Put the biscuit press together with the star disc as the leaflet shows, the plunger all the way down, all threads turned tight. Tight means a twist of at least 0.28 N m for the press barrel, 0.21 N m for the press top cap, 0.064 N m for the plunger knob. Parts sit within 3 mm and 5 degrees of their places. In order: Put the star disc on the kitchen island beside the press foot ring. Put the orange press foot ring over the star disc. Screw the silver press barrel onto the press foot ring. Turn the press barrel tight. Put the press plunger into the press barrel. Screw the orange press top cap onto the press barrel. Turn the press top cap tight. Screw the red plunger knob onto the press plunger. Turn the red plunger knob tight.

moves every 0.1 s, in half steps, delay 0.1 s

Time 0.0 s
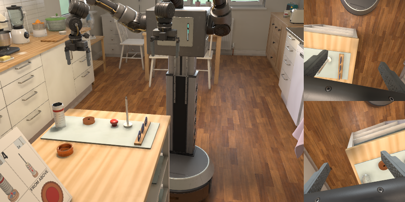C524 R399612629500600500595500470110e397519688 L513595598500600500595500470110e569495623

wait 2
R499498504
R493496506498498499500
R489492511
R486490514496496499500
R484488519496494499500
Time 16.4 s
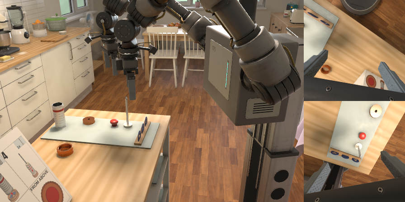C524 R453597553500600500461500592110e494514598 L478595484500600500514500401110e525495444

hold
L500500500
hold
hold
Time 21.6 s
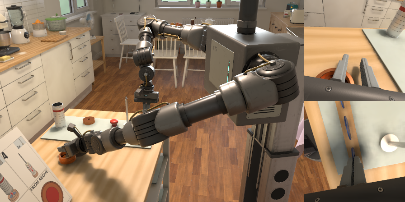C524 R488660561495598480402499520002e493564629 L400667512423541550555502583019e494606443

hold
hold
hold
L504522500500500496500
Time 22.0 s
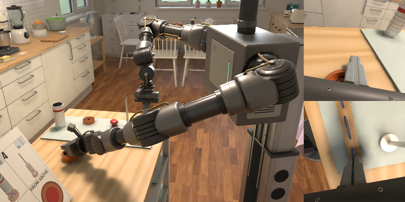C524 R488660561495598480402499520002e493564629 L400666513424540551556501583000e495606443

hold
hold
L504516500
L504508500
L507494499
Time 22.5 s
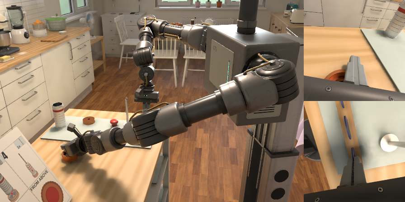C524 R488660561495598480402499520002e493564629 L400667513424541551556501583000e494606442

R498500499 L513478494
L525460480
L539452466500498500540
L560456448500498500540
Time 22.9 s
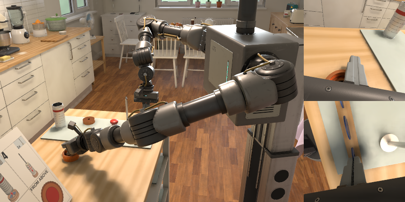C524 R488660561496598480402500520002e493564629 L402663512425542551556500583000e493602436

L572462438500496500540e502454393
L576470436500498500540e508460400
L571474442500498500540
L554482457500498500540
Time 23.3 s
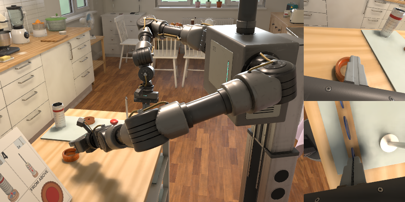C524 R488660561496598480402500520002e493564629 L415656501423542549554500584000e493594417

L537488472501498498540
L519494486500500500540
L507498494500500500540
L501502498500500500540
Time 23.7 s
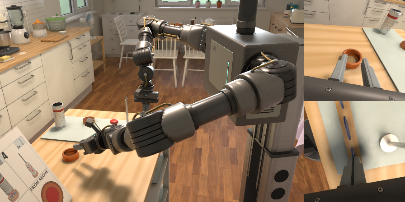C524 R488660561495598480402500520002e493564629 L423653495423542548553500585038e495591408

L500500500500500500540
L500500500
hold
hold
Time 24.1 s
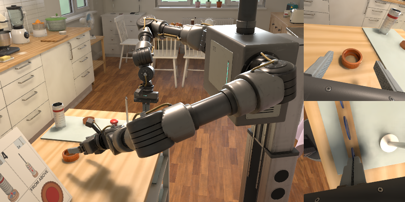C524 R488660561496598480402500520002e493564629 L423653495423542548553500585092e495591408

L497504501
L494510504
L488520508
L483528510
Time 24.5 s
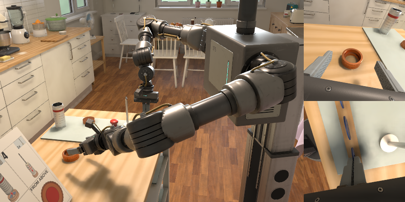C524 R488660561496598480402500520002e493564629 L422654495423542548553500585092e495592408

L477536514
L474540516
L472540517
L472536517
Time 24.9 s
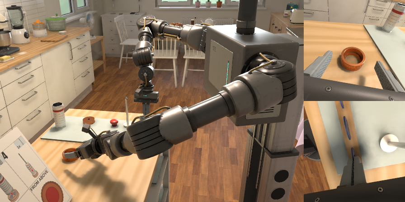C524 R488660561496598480402500520002e493564629 L417661498423542548553500585092e494597414

L474532517
L474528517
L476522516
L477518514
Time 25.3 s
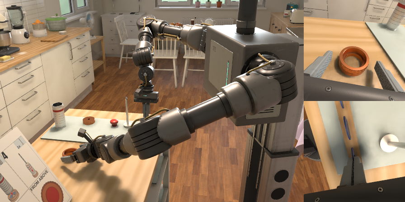C524 R488660561496598480402500520002e493564629 L412667501423542548553500585092e494602421

L483514510
L489510506
L495504502
hold
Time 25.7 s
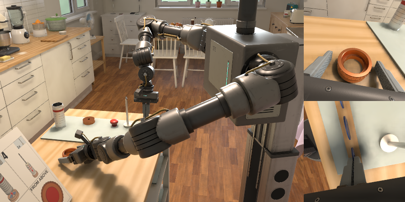C524 R488660561496598480402500520002e493564629 L409670503423542548553500585092e495605427

hold
L500500500500500500460
L500500500500500500460
L500500500500500500460
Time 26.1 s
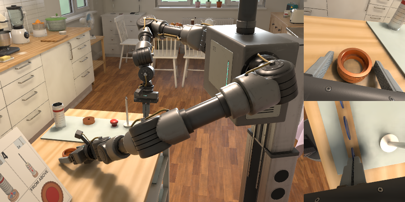C524 R488660561496598480402500520002e493564629 L409670503423542548553500585080e495605427

L500500500500500500460
L500500500500500500490
L500500500500500500490
L500500500500500500490
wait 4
L504492500
L511484500
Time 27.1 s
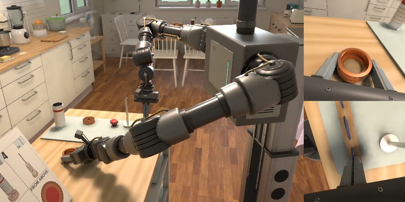C524 R488660561495598480402500520002e493564629 L409670503423542548553500585065e495605427

L529474499500502500500
L550472499500504500500
L581472498500506500500e501470444
L605478501500508500500e503472443
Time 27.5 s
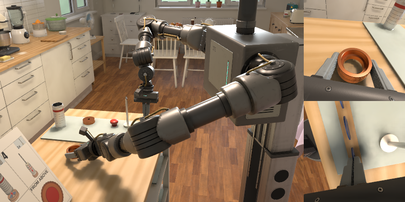C524 R488660561496598480402500520002e493564629 L415665503424542549554501584065e494602422

L625480501500510500500
L633488502502510501500
L627494499502510501500
L616504501500508500500e524528462
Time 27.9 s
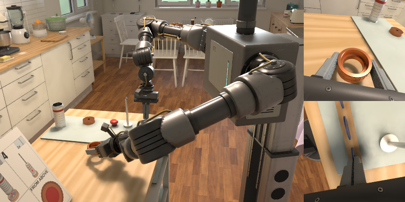C524 R488660561496598480402500520002e493564629 L439662503427542553559501581065e496598411

L590512502500506500500e527542470
L566520503500506500500e525546480
L534516501
L513510499
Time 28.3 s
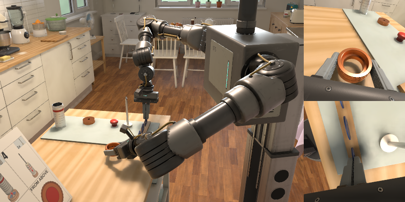C524 R488660561495598480402499520002e493564629 L454664503429542556562501578065e500604405

L502508501
L500510500
L502514501
L503516499
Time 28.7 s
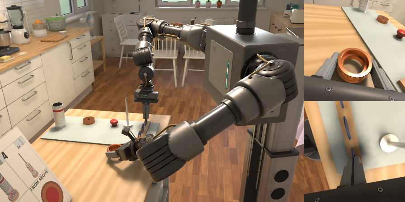C524 R488660561496598480402500520002e493564629 L455666503429542557563501578065e501607405

L502516501
L500512500
L500508500
L500506500
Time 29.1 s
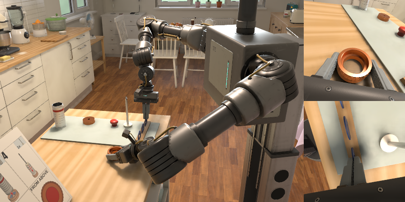C524 R488660561496598480402500520002e493564629 L455669503429542557563501578065e502609406

hold
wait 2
R500496500
R500488500
R500478500e503476503
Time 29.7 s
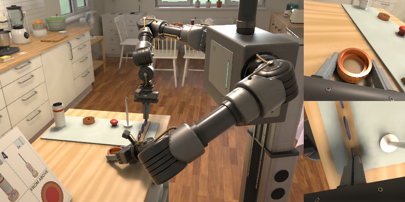C524 R488660561496598480402500520002e493564629 L455670503429542557563500578065e502609406

R500466500
R501456496500502500500
R502448490499504497500
R503452475498510495500
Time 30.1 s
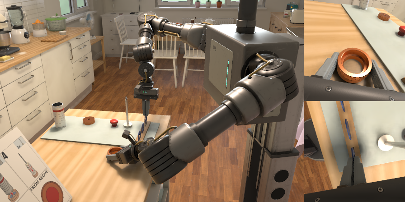C524 R488655561495598480402499520002e494559630 L455670503429542557563500578065e502609406

R506462457496518494500
R506480436495528491500 L501500498
R506496421492534488500e455492435
R496506412489538485500e455502435
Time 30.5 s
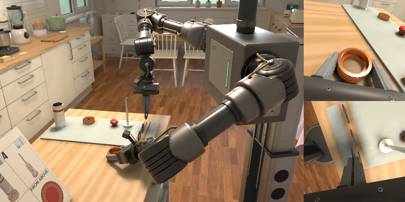C524 R489647554496597478405504531002e490554625 L455670503429542557563501578065e502609406

R486510412485540483500e463512446
R468508418482542480500
R453508423479542477500
R441506427476540473500
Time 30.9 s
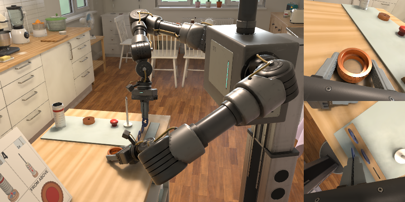C524 R487649538501596471417517553002e483555613 L455670503429542557563500578065e502609406

R434504428474538472500
R432502427471538469500
R432502427468538466500
R432502427466536461500
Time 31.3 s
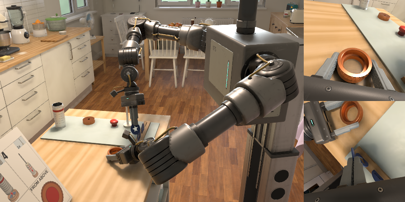C524 R475650524509589455438540567002e481562611 L456670503429542557563500578065e502609406

R434500428464532460500
R438506434466528461500
R448514442468526466500e492566477
R461524458476520473500
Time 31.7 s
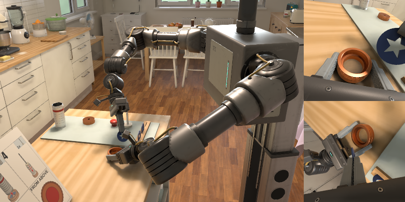C524 R463650510518573435467567566002e479574608 L456670503429542557563500578065e502609406

R473530472483514483500
R486530486490506492500
R495524496
R498514499
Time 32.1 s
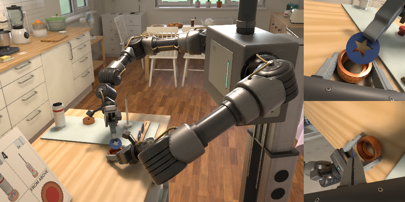C524 R457655504521562424483578560002e478584604 L455670503429542557563500578065e502609406

R500506500500502500500
hold
hold
hold
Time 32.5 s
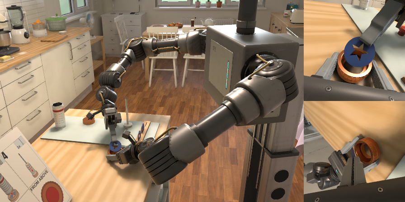C524 R457657504520562424484579559002e478585604 L455670503429542557563500578065e502609406

hold
R500502500
R501506498
R501510498
R501514498
R501516498
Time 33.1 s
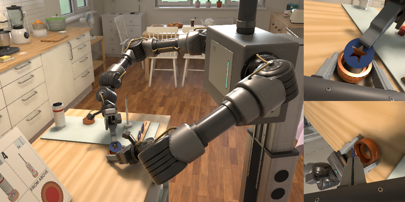C524 R457658504520562424484579559002e478586603 L455670503429542557563500578065e502609406

R501516498
R501516498
R501514498
R501512498
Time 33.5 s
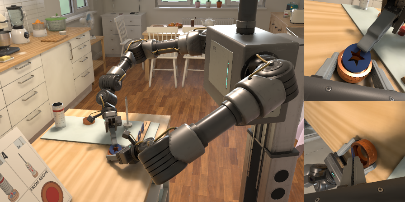C524 R457661503520562424484579559002e478588603 L455670503429542557563500578065e502609406

hold
R500504500500500500511
hold
hold
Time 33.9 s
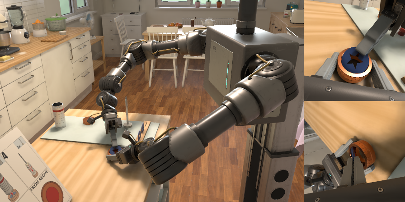C524 R457663503520562424484579559004e478589602 L455670503429542557563500578065e502609406

hold
hold
R500500500504500501500
R500500500510500502500
R500500500517500505500
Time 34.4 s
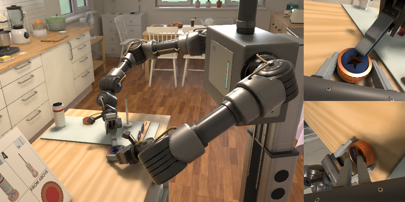C524 R457663503520563425483578560013e478589602 L455670503429542557563500578065e502609406

R501500498526500506500
R501500498533500509500
R501500498537500510500
R499500502535498510500
